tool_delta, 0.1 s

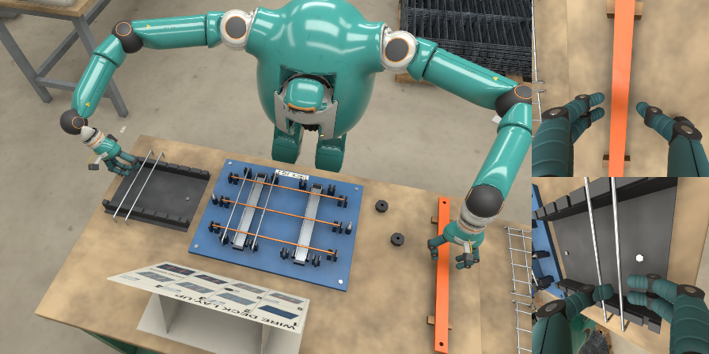R -463 1002 730, 48 87 -13, -83 50 23, 16, tips 0 -17 129, 12 16 131, -12 16 130. L 443 987 413, -4 99 -15, -96 0 26, 44, tips 0 31 145, 12 -30 147, -12 -30 147. Base. Camera 1045, -3 82 57, 100 4 0

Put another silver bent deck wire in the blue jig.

R500501513500500500499t500500500i500500500m500500500 L500500500500500500501t500500500i500500500m500500500
